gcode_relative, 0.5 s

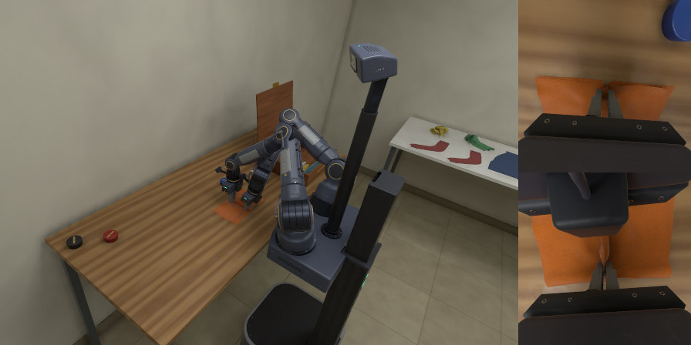R 396 7 16, 25 0 -97, 1 -100 0, 5. L 488 6 15, -1 0 -100, 1 -100 0, 11. Base. Camera -251 997 1006, 43 -71 -55, -81 -57 11

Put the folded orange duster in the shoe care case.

T1 G91 G1 X0.0 Y0.0 Z0.0 A0.0 B0.0 C0.0 S6.7
T2 G91 G1 X-0.1 Y-1.4 Z5.2 A0.0 B0.0 C0.0 S25.5
